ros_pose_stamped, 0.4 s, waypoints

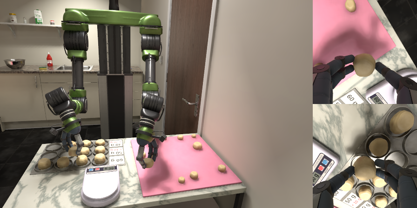R 553 -203 85, 0 0 -100, -71 -70 -1, 39, tips 0 -28 145, 12 28 146, -12 28 146. L 695 101 88, 6 8 -99, 75 -66 -1, 40, tips 0 28 145, 12 -29 146, -12 -29 147. Base. Camera 1361 -34 563, -92 22 -32, 22 97 4
right_pose: {position: {x: 0.5531, y: -0.2028, z: 0.0853}, orientation: {x: -0.922, y: 0.386, z: -0.002, w: 0.002}}
right_gripper: {position: 0.0387}
right_thumb: {thumb_x: 0.0000, thumb_y: -0.0278, thumb_z: 0.1455}
right_index: {index_x: 0.0115, index_y: 0.0279, index_z: 0.1463}
right_middle: {middle_x: -0.0115, middle_y: 0.0280, middle_z: 0.1464}
left_pose: {position: {x: 0.6954, y: 0.1008, z: 0.0882}, orientation: {x: -0.910, y: -0.411, z: -0.045, w: 0.026}}
left_gripper: {position: 0.0400}
left_thumb: {thumb_x: 0.0000, thumb_y: 0.0285, thumb_z: 0.1451}
left_index: {index_x: 0.0115, index_y: -0.0288, index_z: 0.1464}
left_middle: {middle_x: -0.0115, middle_y: -0.0286, middle_z: 0.1468}
base: {forward: 0.0000, left: 0.0000, turn_left: 0.000}

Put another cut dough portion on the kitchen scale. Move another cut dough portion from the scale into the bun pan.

right_pose: {position: {x: 0.4868, y: -0.2428, z: 0.0743}, orientation: {x: -0.925, y: 0.380, z: 0.001, w: 0.000}}
right_gripper: {position: 0.0364}
right_thumb: {thumb_x: 0.0000, thumb_y: -0.0262, thumb_z: 0.1452}
right_index: {index_x: 0.0115, index_y: 0.0267, index_z: 0.1460}
right_middle: {middle_x: -0.0115, middle_y: 0.0264, middle_z: 0.1458}
left_pose: {position: {x: 0.7302, y: -0.0091, z: 0.0889}, orientation: {x: -0.913, y: -0.404, z: -0.046, w: 0.021}}
left_gripper: {position: 0.0381}
left_thumb: {thumb_x: 0.0000, thumb_y: 0.0283, thumb_z: 0.1457}
left_index: {index_x: 0.0115, index_y: -0.0280, index_z: 0.1460}
left_middle: {middle_x: -0.0115, middle_y: -0.0278, middle_z: 0.1466}
base: {forward: -0.0002, left: 0.0001, turn_left: 0.000}
